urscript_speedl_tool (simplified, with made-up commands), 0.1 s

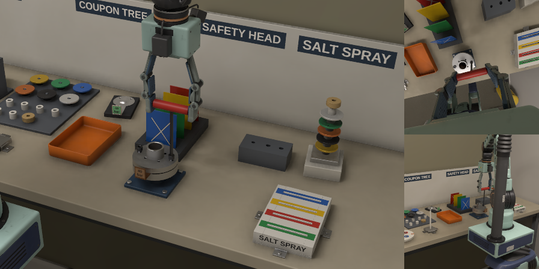R -42 585 1071, 1 100 1, 93 -1 -38, 78. Base. Camera 775, 2 52 86, 100 -3 0

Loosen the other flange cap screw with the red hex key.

speedl(in_tool([-0.003, 0.000, 0.013, 0.00, 0.00, 0.00]), a=5)
rq_move(129)
set_base([0.000, 0.000, 0.00])
